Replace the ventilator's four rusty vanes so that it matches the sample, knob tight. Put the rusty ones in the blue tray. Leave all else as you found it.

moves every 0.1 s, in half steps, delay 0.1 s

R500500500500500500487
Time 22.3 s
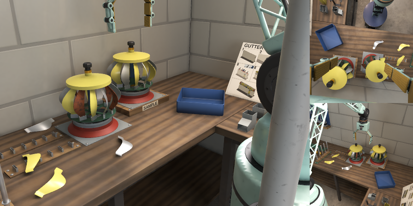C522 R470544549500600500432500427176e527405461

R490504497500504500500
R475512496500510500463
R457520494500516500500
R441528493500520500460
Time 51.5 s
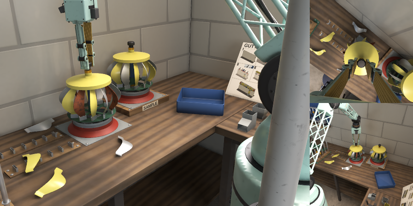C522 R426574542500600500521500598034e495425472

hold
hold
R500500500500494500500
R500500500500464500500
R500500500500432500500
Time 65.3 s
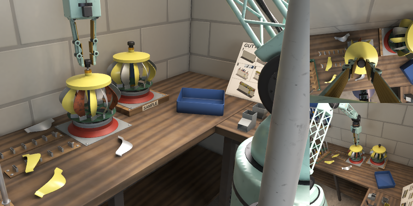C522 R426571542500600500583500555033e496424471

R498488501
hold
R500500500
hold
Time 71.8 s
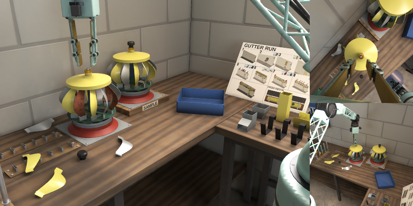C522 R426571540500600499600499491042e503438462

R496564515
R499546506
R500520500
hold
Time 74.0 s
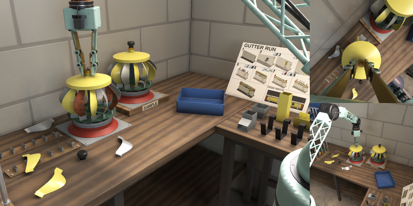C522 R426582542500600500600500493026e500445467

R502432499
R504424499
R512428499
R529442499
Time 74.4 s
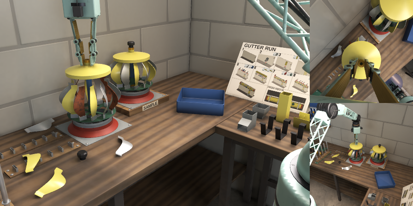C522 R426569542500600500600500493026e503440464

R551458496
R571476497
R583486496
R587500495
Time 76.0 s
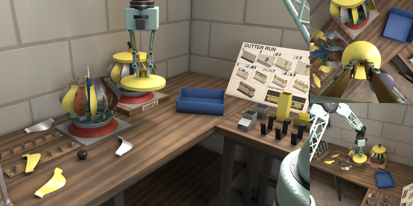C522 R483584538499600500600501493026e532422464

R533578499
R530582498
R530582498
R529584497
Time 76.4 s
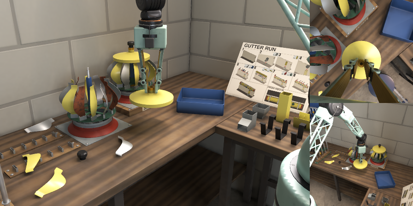C522 R490601538500600500600500493026e531428472

R528580498
R525576497
R520568498
R514560500
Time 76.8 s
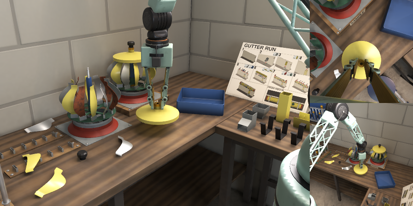C522 R496619537500600500600500493026e530436480

R509550499
R504538499
R500528500
R500516500
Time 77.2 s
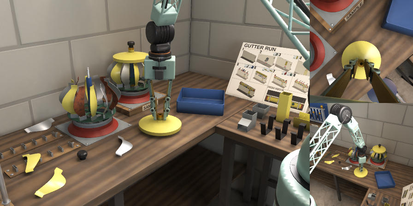C522 R498630537500600500600500493026e528443486

R500506500500500500516
R500500500
hold
hold
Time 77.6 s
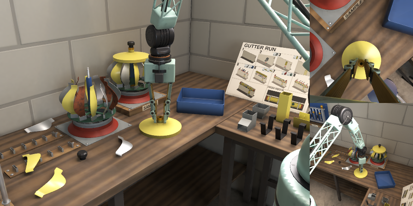C522 R498632537500600500600500493027e527444487

hold
hold
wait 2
R500480500
R497458502500502500500
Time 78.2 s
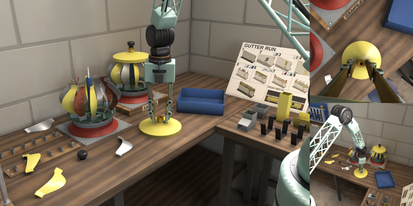C522 R498632537500600500600500493042e527444487

R478438521500512500500
R456432538500522500497
R439432553499530498497
R430430557499536498500
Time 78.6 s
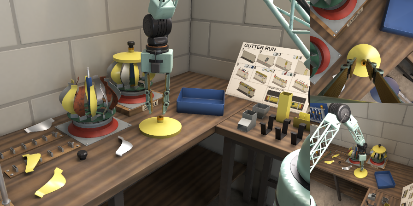C522 R494621541500600500599500485040e528439483

R422434560502538499500
R420434556502540499500
R421432551503540500500
R418434547501540502500
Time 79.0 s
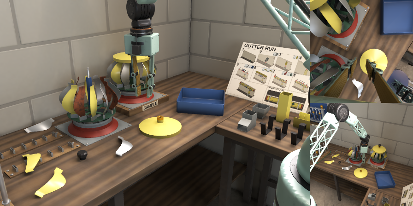C522 R479606553501600500591499459039e524440481

R416434537501540502497
R413434529503540500500
R412438520503540500500
R410440512503540500500
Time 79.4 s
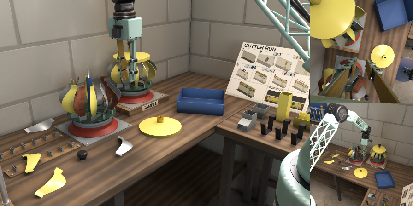C522 R462592561502600500575498434036e517444480

R410448504503540500500
R408456494503540500500
R405466486501540502500
R403472480501540502497
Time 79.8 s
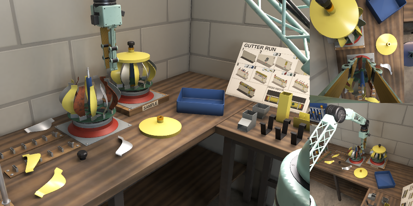C522 R444580563503600500553499415036e509448478

R406482473501538502500
R409494471501536502500
R417516473501532502500
R432538477501528502500
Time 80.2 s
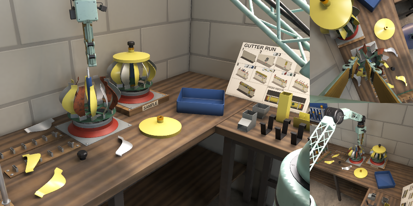C522 R424576558503600500528499404033e498455475

R453546482501520502500
R473540490501512502500
R487524495
hold
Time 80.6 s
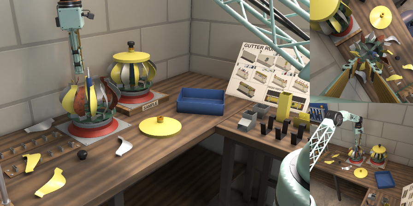C522 R414583554504600501513500401033e491462475

hold
hold
R498512501
R497524500499500498500
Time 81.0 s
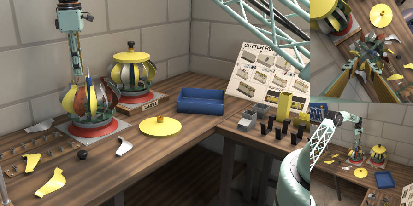C522 R413584554503600501513500401033e490462475

R498530501
R498528501
R500514500
hold
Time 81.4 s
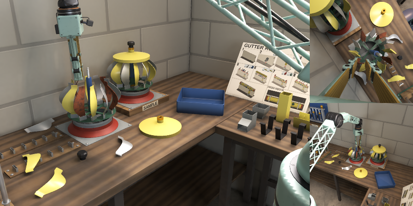C522 R413590554504600500513499401033e489466476

hold
R500500500500500500478
hold
hold
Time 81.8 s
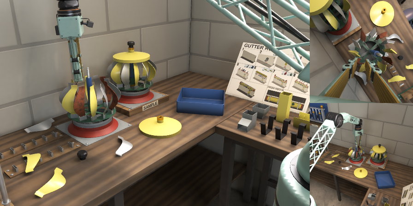C522 R413590554504600500513500401033e489466476

hold
hold
hold
hold
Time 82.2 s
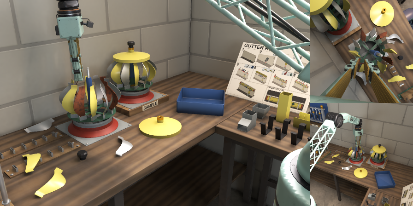C522 R413590554504600500513500401022e489466476

hold
R506496501501500504500
R510494500500500507500
R510486500500500507500
R504480502
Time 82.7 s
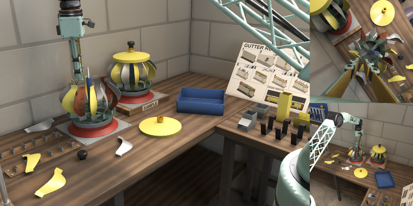C522 R414590554501600500513500401022e491463476

R500476500
R500468500
R500442500
R500414500
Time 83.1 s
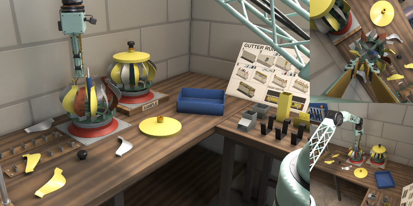C522 R414587554500600500513500401022e492460475

R500394500
R502392499
R510396500
R524408500500504503500
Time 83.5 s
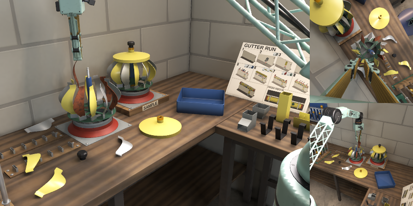C522 R414565554499600501513501401022e496453472

R554436501501510509500
R584460502502514513500
R606480504504516517500
R614490506504518517500
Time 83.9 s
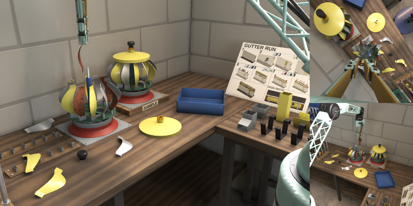C522 R424551554494600503507503400022e507439467

R617496506504518517500
R616502509504518517500
R615506514503520515500
R613508518503520515500
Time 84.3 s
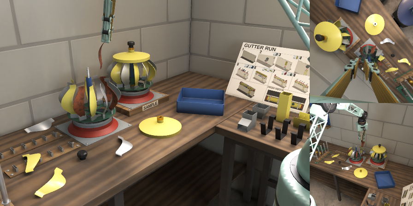C522 R448550555481598509493507401022e528421461

R612510524504520517500
R611510530504520517500
R610510535504520517500
R608512542504520517500
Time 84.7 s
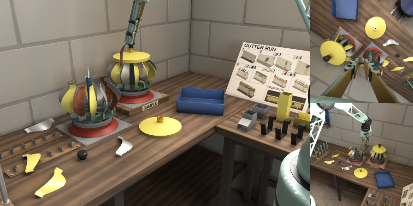C522 R469552559471594515479509403022e546412458

R605514546506520515500
R603514552506520515500
R600516555506520515500
R597520559504520517500
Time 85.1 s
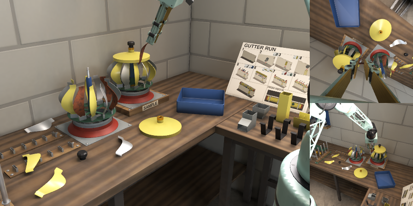C522 R494555569460588524463508408022e560410460

R591530563507520517500
R585540565506518515500
R577556561508518514500
R567568558506516513500
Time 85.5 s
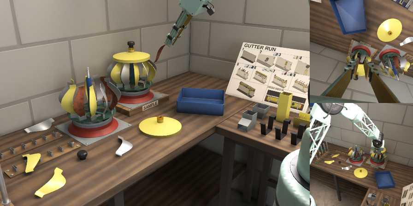C522 R513561582453582532450505414022e571413468

R557582550505514511500
R551590548504512509500
R545596544504512509500
R542600542506512508500
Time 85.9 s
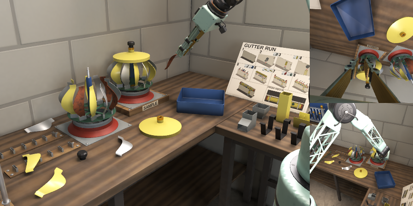C522 R526577593449577539442502419022e578423483

R539602541506512508500
R538602537505510507500
R541596523505508507500
R542588507503506505500
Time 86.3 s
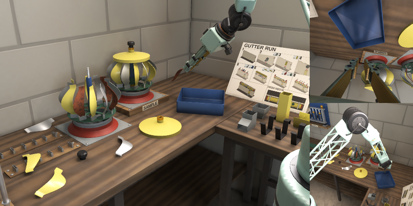C522 R536598601448573544436501423022e583438498

R547572484502506503500
R550562463
R549556456
R545556459
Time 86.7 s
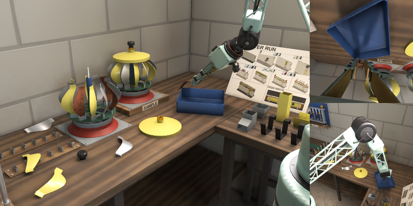C522 R544613600447570548433500426022e590449507

R535556466
R528554473
R521550481
R515546487
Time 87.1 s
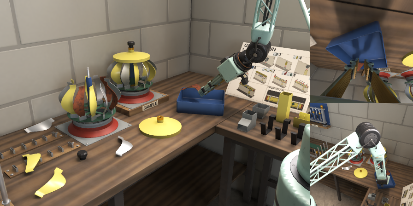C522 R553625592447570548433500426022e596455511

R510538490
R509532491
R505520494
R500506497500500500511
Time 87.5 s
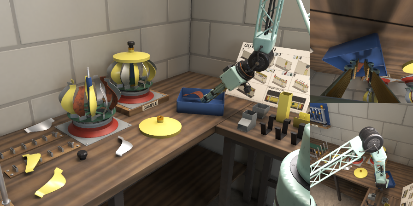C522 R556634589447570547433500426022e598461515

R500500500
hold
hold
hold
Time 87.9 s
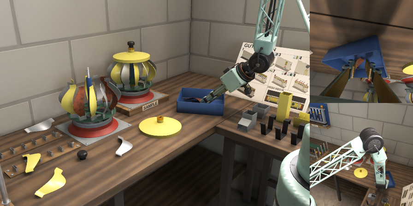C522 R556635589447570547433500426034e599462516

hold
R509484489
R516466477496502501507
R505444462487508506500
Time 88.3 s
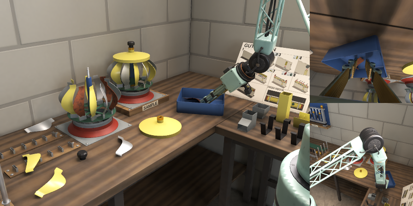C522 R557634588447570547433500426034e599461515

R487438450478514511513
R474442442472518512500
R472452439469520512506
R470468440468520513500
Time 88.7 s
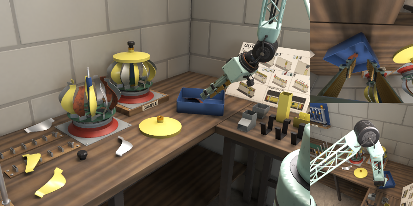C522 R556623580447572545428489431047e598448506

R469478439466520511507
R467488440466520511500
R466494438466520511507
R465502439466520511500
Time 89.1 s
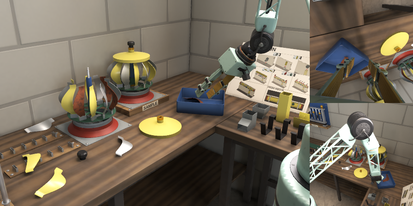C522 R549616567447577536419467451061e593439499

R464506438467522509507
R463510440467522506500
R462510439467522506507
R461510442469524505500
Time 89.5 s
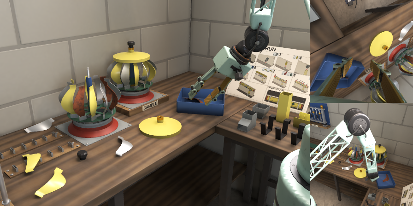C522 R542617554447581527415453474075e587436496

R459510441469524505507
R457512442470524502500
R455514446470524502507
R452512446468526500500
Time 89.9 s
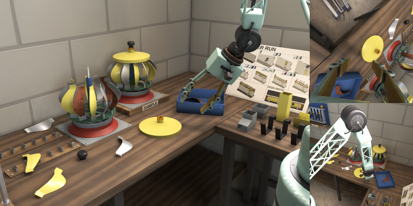C522 R534619542449584519415448501090e579435494

R452512446470526499508
R448510446472526498500
R447512449473528497508
R444512451473528497500
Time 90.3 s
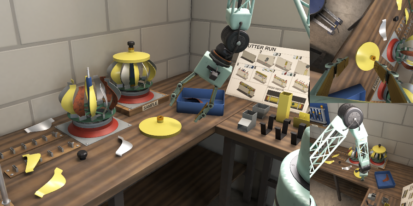C522 R523622531452587511417451528106e569434492

R439512452475528496509
R436512454475530496500
R435512456477530494509
R434512458478530493500
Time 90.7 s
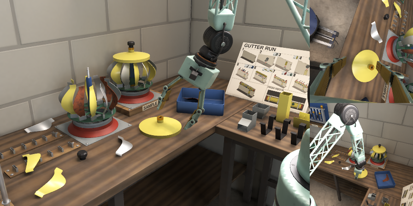C522 R511624521457590505425461554123e556434489

R430512459480532492509
R426512461480532492500
R425512462481534491506
R422512462483534493500
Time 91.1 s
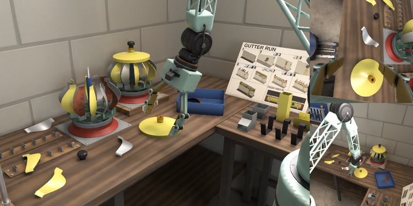C522 R496627513463593501438475574141e540434484

R421510465485534493500
R421510468485534493500
R419510469488534494503
R422510472489534495500
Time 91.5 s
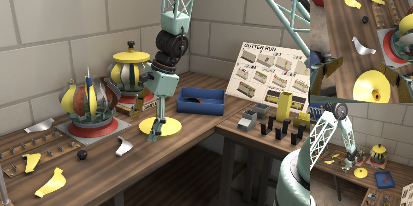C522 R480629505469595498458488590146e525436477

R429510472491532494500
R442508480492524496500
R455506485495518496500
R477500494497510500500
